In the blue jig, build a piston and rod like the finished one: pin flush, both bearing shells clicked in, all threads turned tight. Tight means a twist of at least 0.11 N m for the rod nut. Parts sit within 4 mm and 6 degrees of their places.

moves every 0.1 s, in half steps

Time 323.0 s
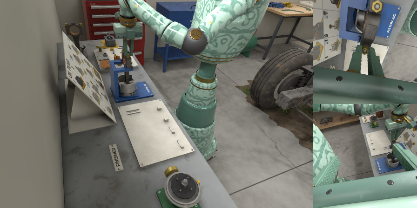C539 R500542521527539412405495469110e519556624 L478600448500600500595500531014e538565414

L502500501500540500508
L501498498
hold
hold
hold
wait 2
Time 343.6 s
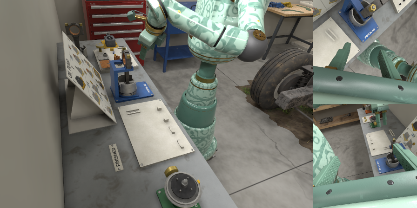C539 R500542521527539412405495469110e519556624 L498587431484588545548467582057e575555388

L502500497501498498503
L500500500500500500500
hold
hold
hold
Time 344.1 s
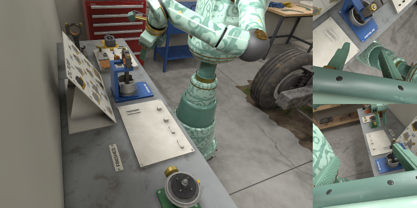C539 R500542521527539412405495469110e519556624 L498587431484588545548467582060e576555388

hold
hold
hold
hold
hold
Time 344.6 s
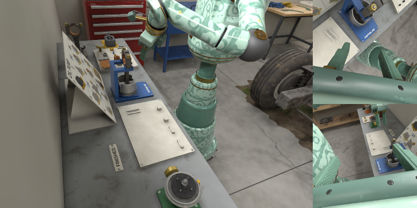C539 R500542521527539412405495469110e519556624 L498587431484588545548467582060e576555388

done
